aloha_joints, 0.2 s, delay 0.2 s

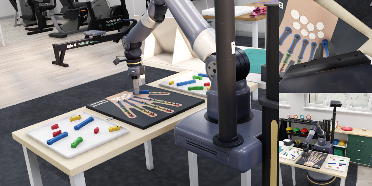R joints 3 53 71 0 56 -49, 595 -23 829, 0 0 -100, 73 -69 0, 18. Torso joints 470. Base. Camera -728 968 1375, 75 -57 -32, -63 -77 -10
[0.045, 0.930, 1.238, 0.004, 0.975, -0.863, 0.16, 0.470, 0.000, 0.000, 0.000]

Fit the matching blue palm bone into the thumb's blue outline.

[0.044, 0.932, 1.236, 0.003, 0.976, -0.861, 0.30, 0.470, 0.000, 0.000, 0.000]
